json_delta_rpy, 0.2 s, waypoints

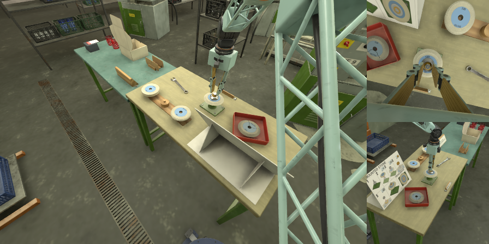R 685 647 151, 0 0 -100, -12 99 0, 31. Camera 34 265 725, 45 45 -77, 71 -70 0

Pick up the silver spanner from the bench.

{"arm": {"position": {"x": -0.1, "y": 15.4, "z": 23.0}, "rotation": {"roll": 0.0, "pitch": -0.7, "yaw": 3.0}, "grip": 0.25}}
